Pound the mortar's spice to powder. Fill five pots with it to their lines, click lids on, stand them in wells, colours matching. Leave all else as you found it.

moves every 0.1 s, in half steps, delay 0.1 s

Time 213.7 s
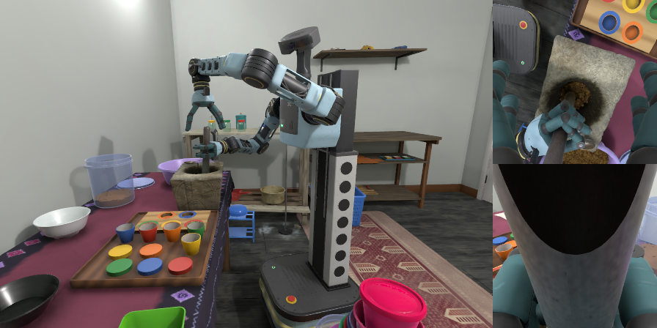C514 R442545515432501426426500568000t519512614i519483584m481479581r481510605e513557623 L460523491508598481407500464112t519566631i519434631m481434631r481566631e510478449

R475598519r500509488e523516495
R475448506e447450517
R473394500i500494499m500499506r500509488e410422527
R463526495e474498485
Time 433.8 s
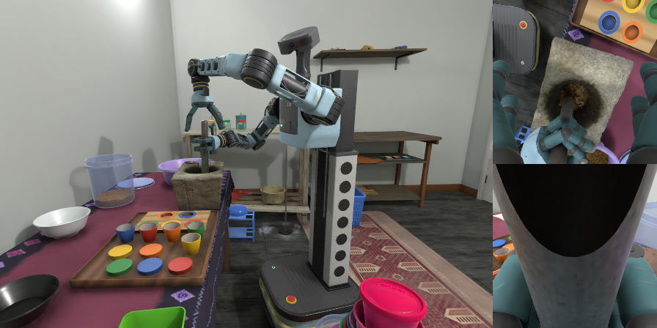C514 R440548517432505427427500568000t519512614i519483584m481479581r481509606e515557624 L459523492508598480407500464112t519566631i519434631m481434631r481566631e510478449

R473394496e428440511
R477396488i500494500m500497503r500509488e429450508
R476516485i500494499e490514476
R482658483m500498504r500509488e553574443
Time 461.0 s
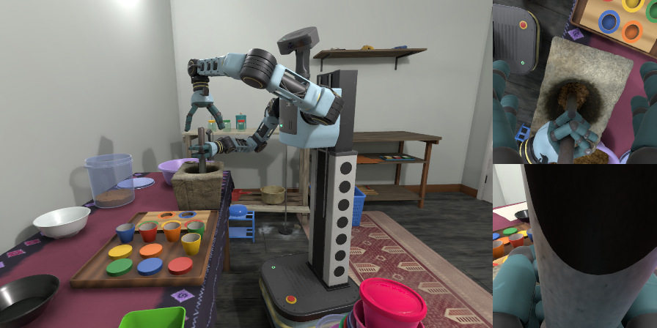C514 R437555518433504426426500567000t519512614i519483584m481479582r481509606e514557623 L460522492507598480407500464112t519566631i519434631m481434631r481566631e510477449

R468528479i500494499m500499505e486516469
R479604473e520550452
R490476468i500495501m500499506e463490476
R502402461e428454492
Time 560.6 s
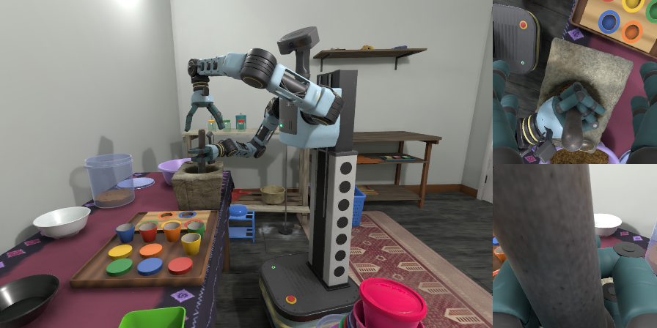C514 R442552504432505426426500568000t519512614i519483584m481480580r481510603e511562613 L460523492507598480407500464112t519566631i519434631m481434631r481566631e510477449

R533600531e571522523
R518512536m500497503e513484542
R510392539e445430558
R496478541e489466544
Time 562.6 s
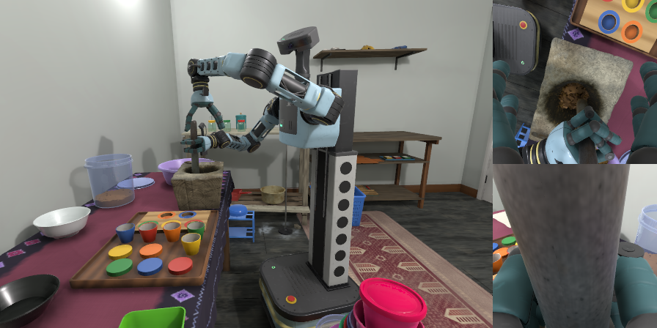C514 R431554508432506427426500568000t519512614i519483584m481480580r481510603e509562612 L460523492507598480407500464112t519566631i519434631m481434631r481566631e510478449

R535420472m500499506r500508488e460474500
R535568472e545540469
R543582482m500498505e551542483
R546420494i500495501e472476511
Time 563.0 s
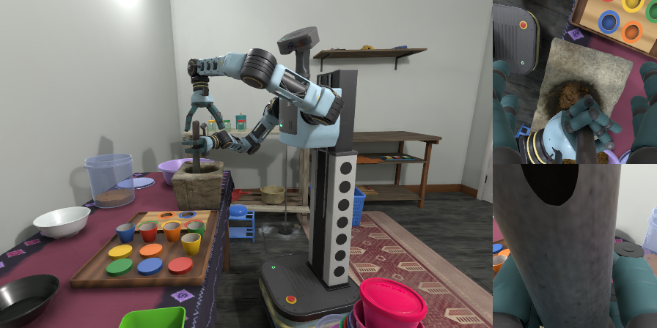C514 R436554503432506427426500568000t519512614i519483584m481480580r481511603e511564609 L459523492508598480407500464112t519566631i519434631m481434631r481566631e510478449

R547416504i500494499m500498504e473470528
R543566509e561528506
R542584518i500495501m500497504e561526520
R534420529e472460543
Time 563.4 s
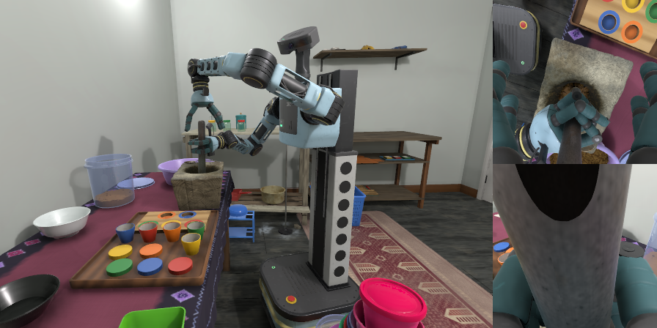C514 R442554503432506427427500568000t519512614i519483584m481480580r481511603e515565611 L460523492508598481407500464112t519566631i519434631m481434631r481566631e510478449

R528414535m500497503e467452553
R518558536i500496501e552508525
R514598536m500496503e562514528
R501442535e467450548
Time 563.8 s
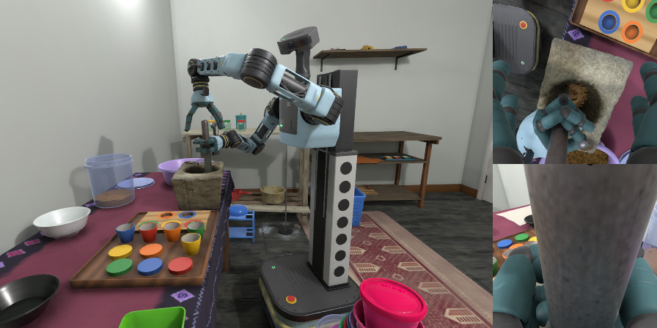C514 R445553509432506427426500568000t519512614i519483584m481480580r481511603e519564617 L460523492508598481407500464112t519566631i519434631m481434631r481566631e510478449

R491398538e436426556
R478530536r500508488e509490522
R480614530e549522503
R478498517e479474519
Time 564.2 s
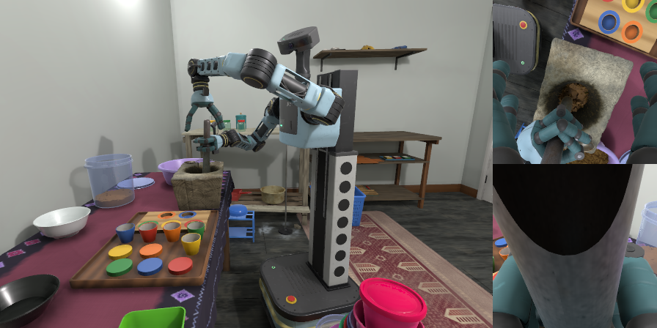C514 R443551515432506426426500568000t519512614i519483584m481479581r481510603e518560621 L459523492508598480407500464112t519566631i519434631m481434631r481566631e510478449

R476378512m500497504e411414537
R463476508m500498505r500508488e456468512
R465606503r500508488e522534470
R474552490m500499506e492512482
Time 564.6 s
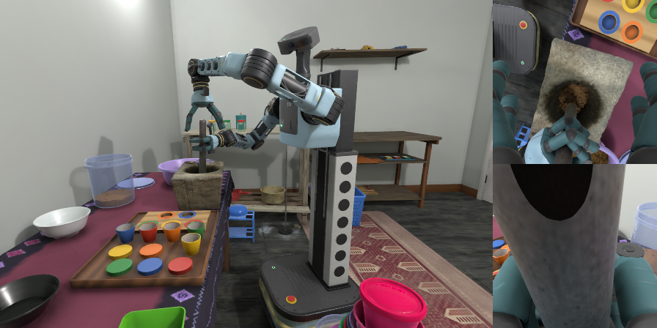C514 R437548516432505426426500568000t519512614i519483584m481479581r481510604e513557622 L459523492508598480407500464112t519566631i519434631m481434631r481566631e510478449

R481390481e421440502
R481430475i500494499m500500507e441468492
R479584469e518546446
R493576465i500495501r500508488e511540456
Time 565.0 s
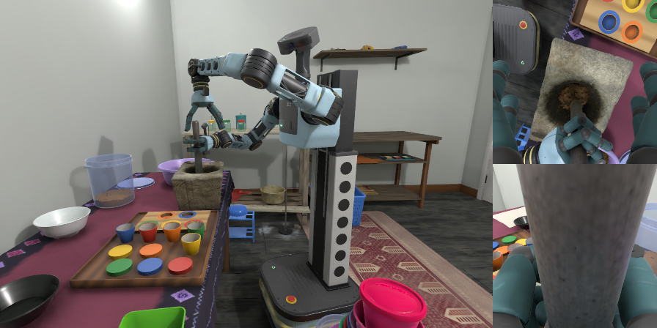C514 R433546513432505426426500568000t519512614i519483584m481480581r481510603e508557618 L459523492508598480407500464112t519566631i519434631m481434631r481566631e510477449

R505408463r500508488e436462485
R514320470i500494499m500499507e398412510
R515346482m500499506r500508488e418422512
Re459454509
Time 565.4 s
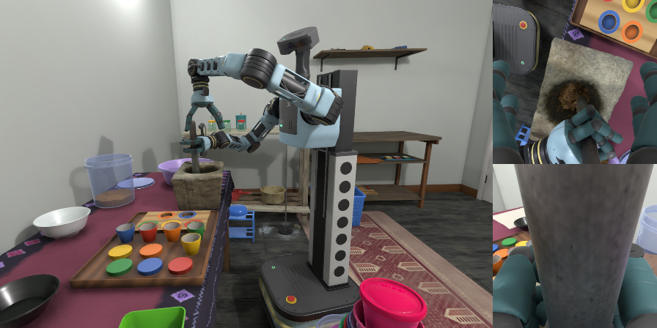C514 R432538508432505427426500568000t519512614i519483584m481480581r481510603e500552616 L459523492508598480407500464112t519566631i519434631m481434631r481566631e510477449

R510472499i500495501e481478506
Ri500496501m500498505e489488504
Re490490503
Rm500497504e490490503
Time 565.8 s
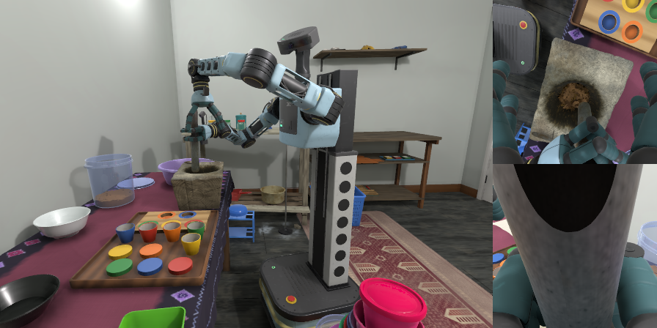C514 R433533507432505427426500568000t519512614i519483584m481480580r481511603e498550616 L459523492508598480407500464112t519566631i519434631m481434631r481566631e510477449

R504494499505500496500e490490503
Re489488504
R504546494m500497503e511516496
R505674482e574584463
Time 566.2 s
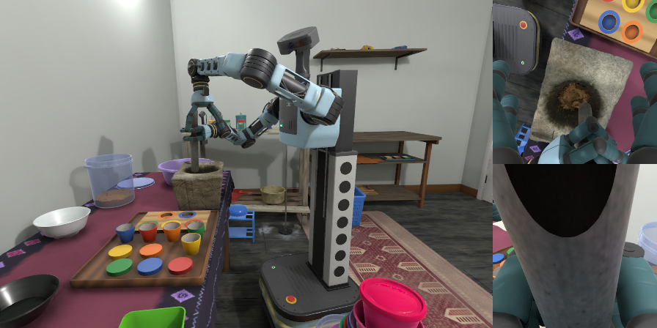C514 R433533507432505426426500568000t519512614i519483584m481480580r481510603e499551616 L460523492508598480407500464112t519566631i519434631m481434631r481566631e510477449

R514704472m500496503e593600449
R527534472e515524481
R543410478i500495501e458466505
R545504483502500499500i500494499m500496503r500508488e512508498
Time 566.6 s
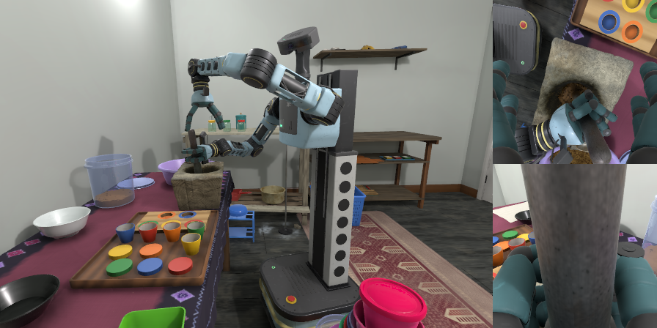C514 R434551504432506427426500568000t519512614i519483584m481480580r481510603e506560611 L460523492508598480407500464112t519566631i519434631m481434631r481566631e510477449

R548600491e564544490
R544494505i500495501e509500516
R544396513i500494500e457454537
R538502521i500494499e520496529
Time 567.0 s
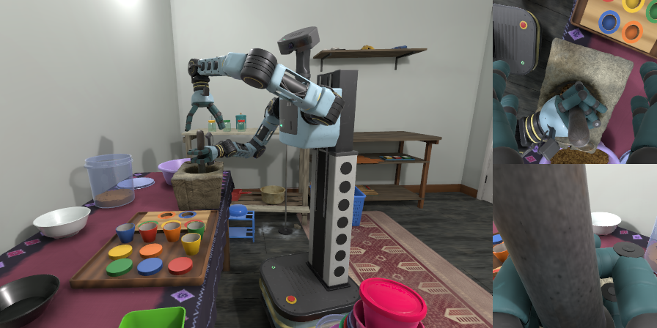C514 R441551503432505427427500568000t519512614i519483584m481480580r481510603e509561612 L460522492507598480407500464112t519566631i519434631m481434631r481566631e510477449

R538598526i500495501m500497503e572526521
R524492534e507480542
R519392538i500496501m500497504e449434556
R505492541e505476541
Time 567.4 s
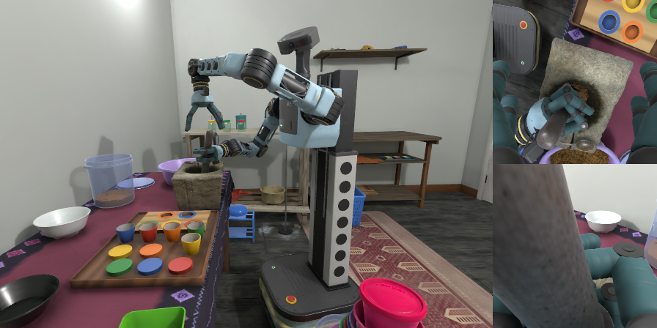C514 R446551508432505427427500568000t519512614i519483584m481480580r481510603e512560618 L460522492507598481407500464112t519566631i519434631m481434631r481566631e510477449

R502608537e566522516
R492524534e510482532
R486382530m500498504e425416549
R473460528m500498505r500508488e459454534
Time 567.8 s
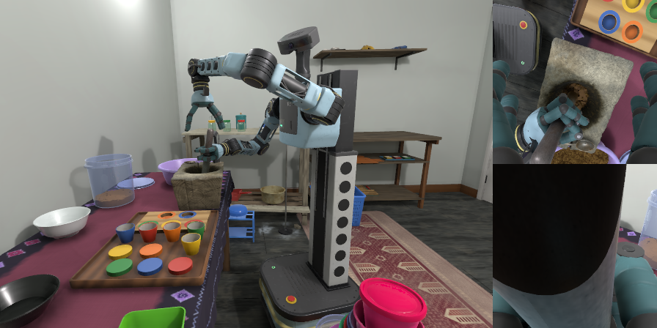C514 R445553513432505426426500568000t519512614i519483584m481479581r481510604e515558622 L460522492507598481407500464112t519566631i519434631m481434631r481566631e510478449

R472598524m500498505r500508488e538528488
R473564513e517516493
R473404502e428436517
R469424495i500494499m500498505e428446513
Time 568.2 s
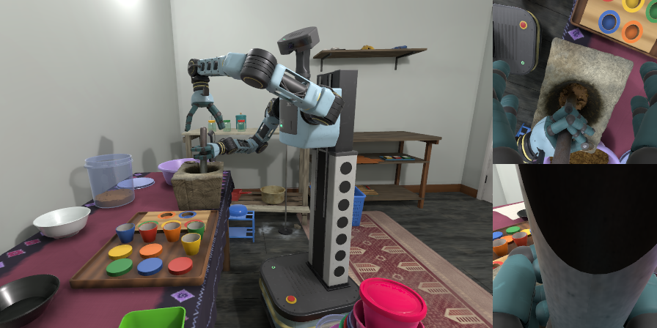C514 R439554516433505426426501568000t519512614i519483584m481479581r481510604e514557622 L460522492507598480407500464112t519566631i519434631m481434631r481566631e510477449

R465578488e504526465
R477596480m500499506r500508488e512536465
R486440471e440464490
R495400466506500498500e420444500
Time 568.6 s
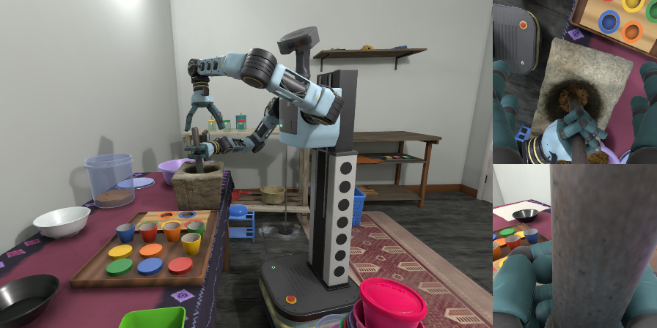C514 R433556514432505426426501568000t519512614i519483584m481480580r481510603e510558619 L460522492507598480407500464112t519566631i519434631m481434631r481566631e510477449

R490542463e495524459
R502598461e523548453
R515456462i500494500m500498505r500508488e462484481
R527406466i500494499e444460497
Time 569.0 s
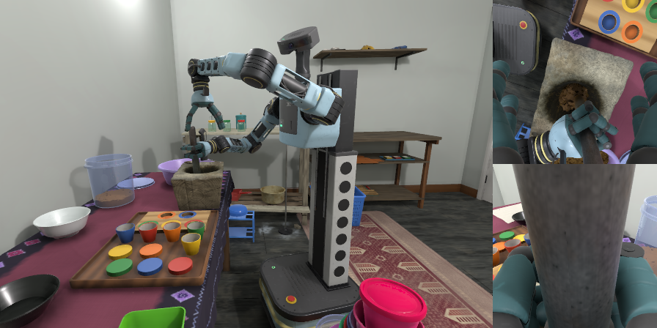C514 R432556508432506427427500568000t519512614i519483584m481480580r481510603e507559614 L460523492507598480407500464112t519566631i519434631m481434631r481566631e510477449

R529536466501500502500m500498505e520528470
R538594473r500508488e548550472
R541456483i500495501m500497504e481488500
R547406495503500497500i500494499e461462521
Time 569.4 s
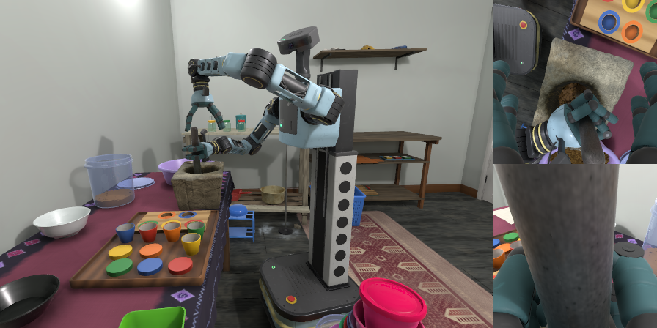C514 R436556503432505427427500568000t519512614i519483584m481480580r481511603e508561611 L460523492507598480407500464112t519566631i519434631m481434631r481566631e510478449

R544538499500498500500e540522502
R547596508503498497500m500497503e568538508
R540454519503500497500i500495501e489476531
R536400528e459446549
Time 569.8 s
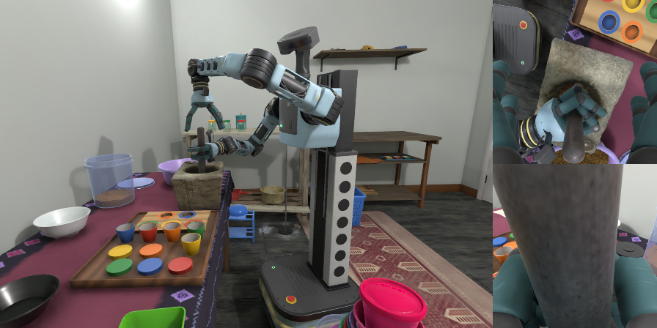C514 R442556503432505426426500568000t519512614i519483584m481480580r481511603e512562613 L460523492507598480407500464112t519566631i519434631m481434631r481566631e510477449

R527526531i500496501e535500531
R524606534m500496503e571524525
R510472537e491464545
R502394539m500496502e443424558
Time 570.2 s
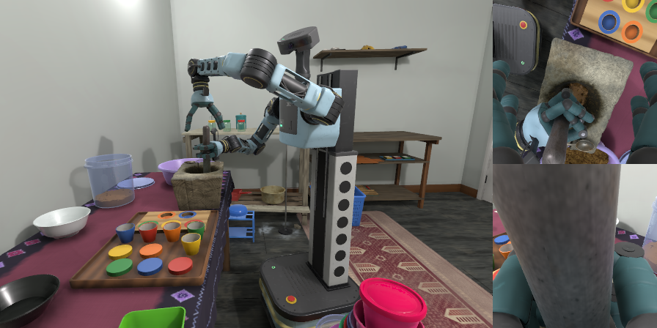C514 R446555508432505427426500568000t519512614i519483584m481480580r481510603e515561618 L460523492508598481407500464112t519566631i519434631m481434631r481566631e510477449

R488510540e509482533
R488612535m500496503e559526508
R483514526e497480522
R481378519e417408542
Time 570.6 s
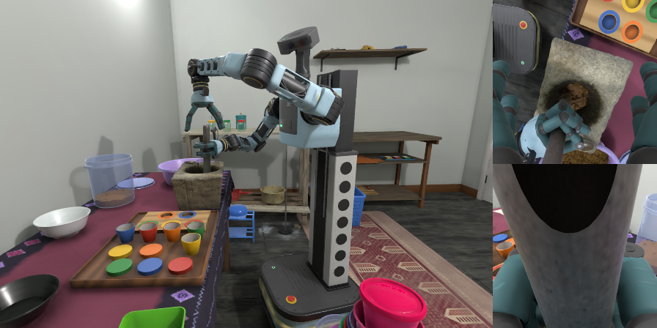C514 R444555514432504426426500568000t519512614i519483584m481479581r481510604e516559622 L460523492507598480407500464112t519566631i519434631m481434631r481566631e510477449

R468456517m500497504r500509488e451452524
R466604511506498498500r500508488e534538474
R471580501m500498505e518532477
R474408492504500499500e437454499
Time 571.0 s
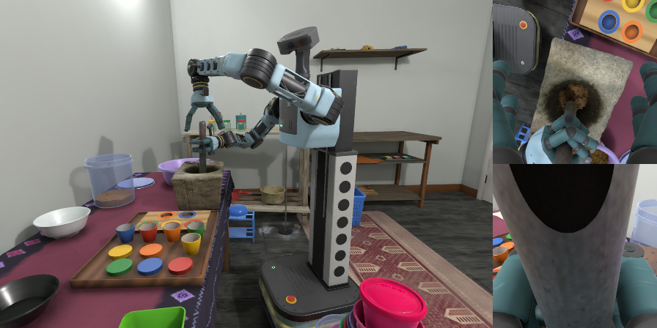C514 R438555516433504426426500567000t519512614i519483584m481479581r481510604e514558622 L459523492508598480407500464112t519566631i519434631m481434631r481566631e510478449

R484320488i500494499m500499506e398412516
R495342491506500498500m500500507e418424514
R509422495e458456507
Ri500494500e483480506
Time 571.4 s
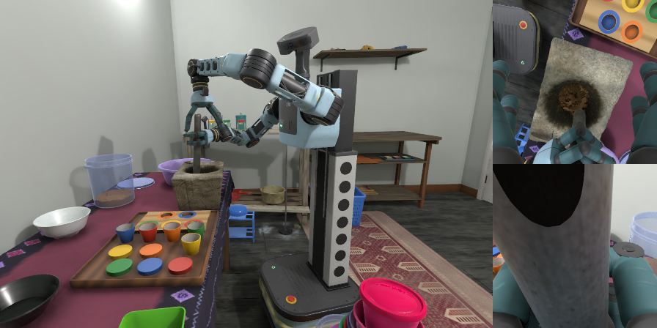C514 R434535515432505427426500568000t519512614i519483584m481480581r481510603e503549623 L459523492508598480407500464112t519566631i519434631m481434631r481566631e510477449

Ri500495501r500508488e490488503
R503490497i500496501e489488504
Re490488503
Re489488504
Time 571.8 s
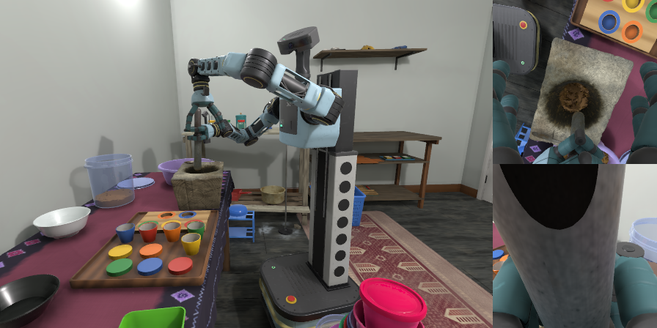C514 R435533515432505426426500568000t519512614i519483584m481480581r481510603e502548623 L459523492508598480407500464112t519566631i519434631m481434631r481566631e510477449

Rm500499506e493490504
Re493490504
Re493490504
R501526497r500508488e504506499
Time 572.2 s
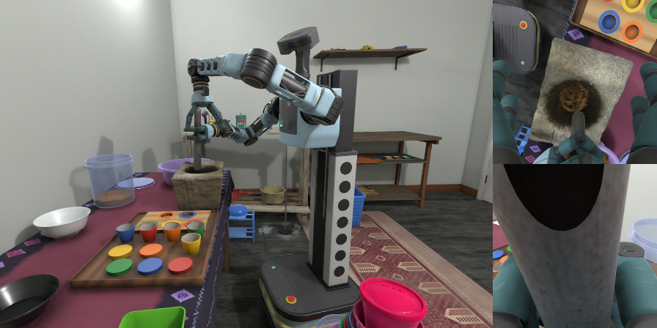C514 R435533515432505426426500568000t519512614i519483584m481480580r481510603e502548623 L460523492508598480407500464112t519566631i519434631m481434631r481566631e510477449

R488646489m500498505e553570468
R483722478e581604438
R490580468e509538463
R502422461e434458490
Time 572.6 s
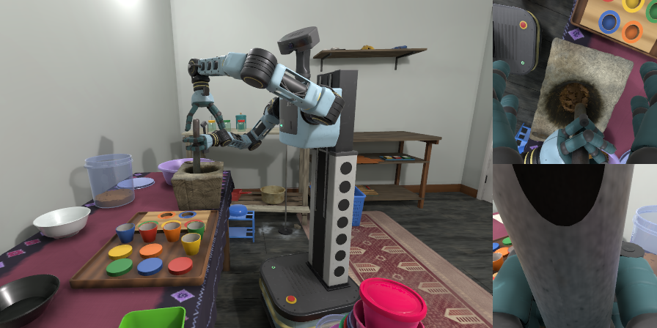C514 R432554512433505426426500568000t519512614i519483584m481480580r481510603e511560616 L460523492507598480407500464112t519566631i519434631m481434631r481566631e510477449

R507476458504500499500i500494499e464490480
R514600460e531546452
R524532465e502520474
R535398472m500498504e447462498
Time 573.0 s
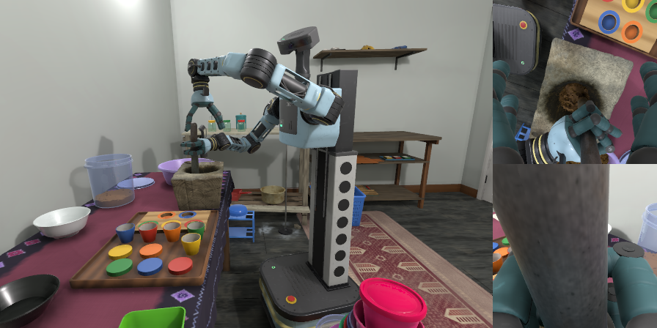C514 R432555506432505427426500568000t519512614i519483584m481480580r481510603e509562611 L460523492507598480407500464112t519566631i519434631m481434631r481566631e510478449

R538472475r500508488e490496495
R544598480m500497504e562546476
R546530492i500494500e525518500
R547396504i500495501e459460524
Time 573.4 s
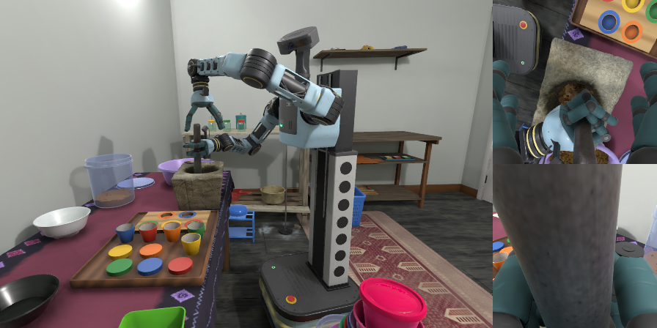C514 R438556502432505427426500568000t519512614i519483584m481480580r481511603e511564610 L460523492508598480407500464112t519566631i519434631m481434631r481566631e510477449

R542470514i500494499m500497503e503488528
R542596518e575532510
R534524527i500495501e529500533
R529390533i500496501e451440551
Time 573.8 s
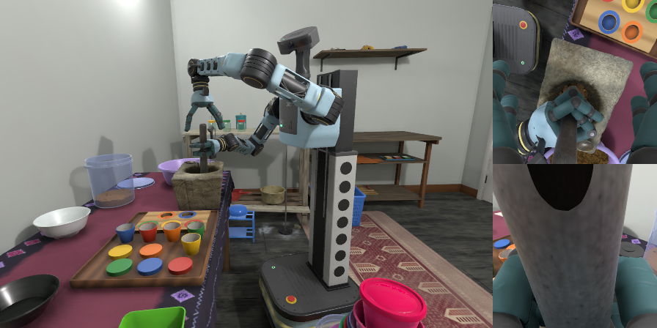C514 R444555504432505427426500568000t519512614i519483584m481480580r481510603e515564613 L460523492508598481407500464112t519566631i519434631m481434631r481566631e510477449

R515462539e491468549
R512602538m500496503e569520520
R502550537e530494534
R495390535e437422552
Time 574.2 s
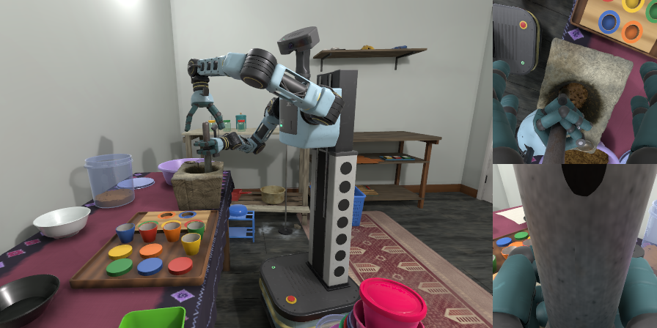C514 R446555510432504426426500568000t519512614i519483584m481480580r481510603e518562619 L459523492508598481407500464112t519566631i519434631m481434631r481566631e510477449

R480440536r500508488e453444544
R476590529m500497503e541520497
R477590520m500497504e537524497
R476422510e445448518
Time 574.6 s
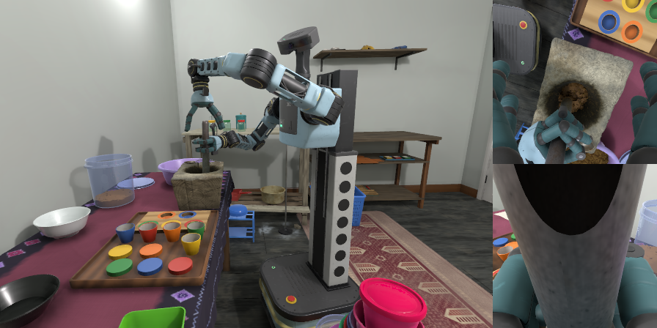C514 R442554515433504426426501567000t519512614i519483584m481479581r481510604e518560621 L459523492508598480407500464112t519566631i519434631m481434631r481566631e510477449

R472400505i500495500m500498504e420432526
R461544498i500494499m500498505e490508482
R472606490e517536467
R479476480m500499506e455478489
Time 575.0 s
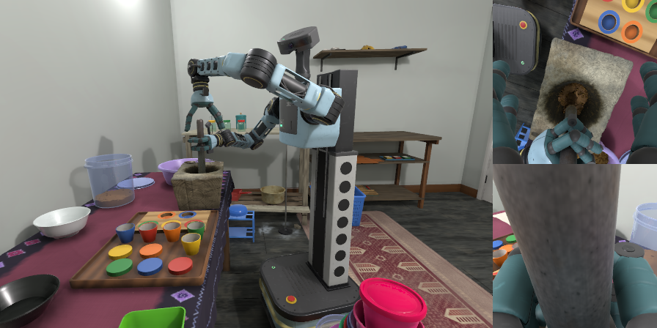C514 R436552516432505426426501568000t519512614i519483584m481479580r481510603e513559620 L459523492508598480407500464112t519566631i519434631m481434631r481566631e510477449

R490372474506500498500e413438503
R489456472e457486484
R491618471e537558446
R498616469i500494500r500508488e538558450
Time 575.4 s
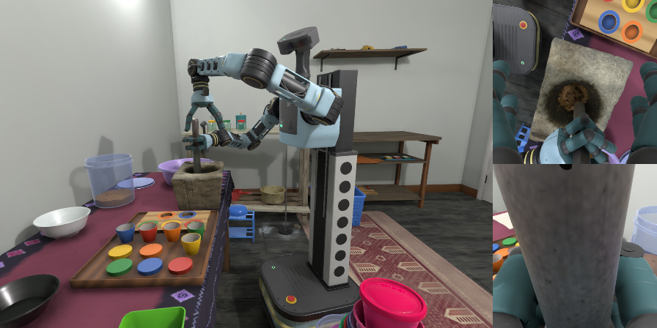C514 R432546512432505426426500568000t519512614i519483584m481480580r481510603e508558617 L459523492508598480407500464112t519566631i519434631m481434631r481566631e510478449

R508434466e453474484
R520394464i500494499e434456498
R519532462r500508488e512526467
R531592467m500498505e543548465
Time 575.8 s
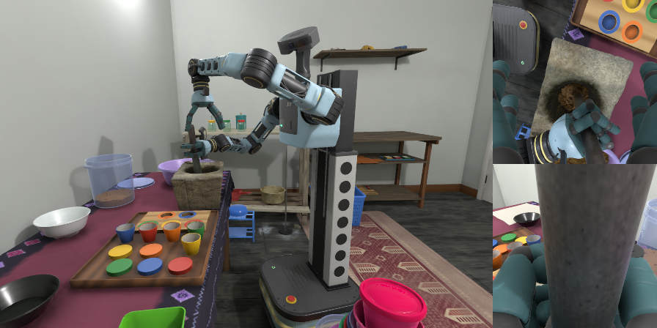C514 R432546506433505426426500568000t519512614i519483584m481480580r481510603e505559612 L459523492508598480407500464112t519566631i519434631m481434631r481566631e510477449

R539454477i500495500e479490494
R546406487i500494499e460468513
R543538490e540524493
R548596499m500498504e566540498
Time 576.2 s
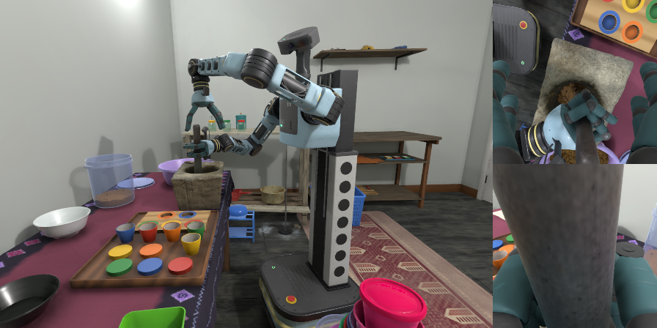C514 R438545502432505426426500568000t519512614i519483584m481480580r481511603e507561611 L459523492508598480407500464112t519566631i519434631m481434631r481566631e510478449

R542452512501500497500i500495501m500497504e489480525
R541404523502500499500i500494500e465458543
R532534528500500500500i500495501e544508526
R531594532m500497503e567520527
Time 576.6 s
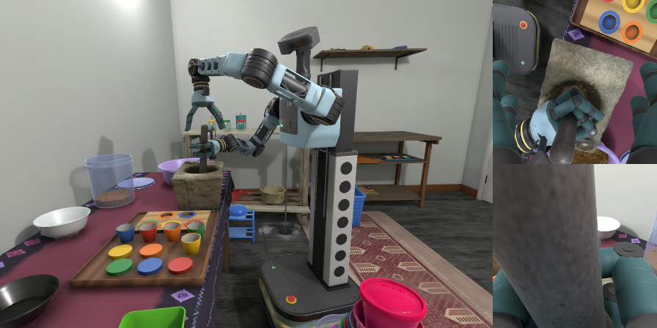C514 R444545504432505427426500568000t519512614i519483584m481480580r481510603e511562614 L459523492508598481407500464112t519566631i519434631m481434631r481566631e510477449

R518454536i500496501e482460548
R510404539e449436558
R496528539e522492531
R495610537e562520516
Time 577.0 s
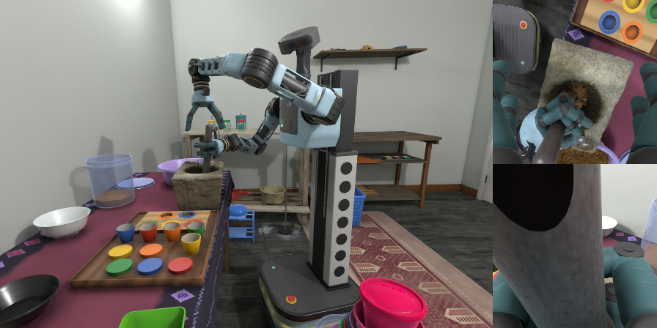C514 R446545510432505427427500568000t519512614i519483584m481480580r481510603e513559620 L460523492508598481407500464112t519566631i519434631m481434631r481566631e510478449

R487490531m500496503e488466533
R486342523506500498500e400398549
R488326516r500508488e393394545
R501382508m500497503r500508488e427424528
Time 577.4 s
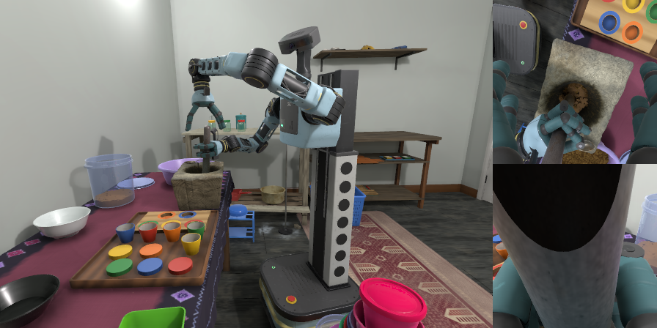C514 R442542515432504427427500568000t519512614i519483584m481479580r481510603e508552625 L460523492507598481407500464112t519566631i519434631m481434631r481566631e510478449

Re471462514
R508478499m500497504e485484507
Re489488504
Rm500498505e490490503
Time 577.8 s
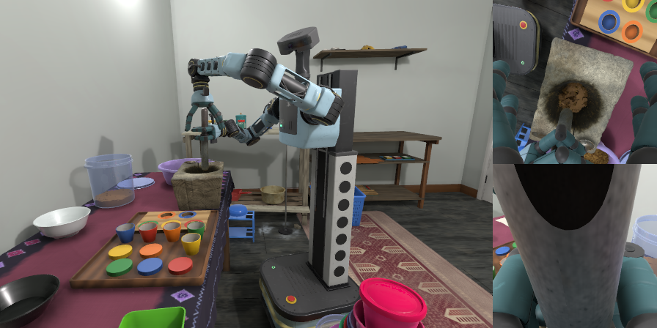C514 R443533516432505427427500568000t519512614i519483584m481479580r481510603e505548626 L460522492507598480407500464112t519566631i519434631m481434631r481566631e510478449

Re493488504
Re493488504
R504496499e491490505
R492580502503500497500e530530497
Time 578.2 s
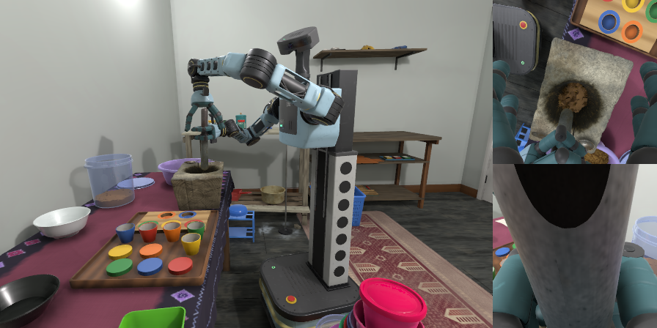C514 R442533516432504427427500568000t519512614i519483584m481479580r481510603e506549626 L459523492508598480407500464112t519566631i519434631m481434631r481566631e510477449

R477712505m500499506e597594462
R474682504e571572471
R477500499e470476503
R481380493507500496500e410424521
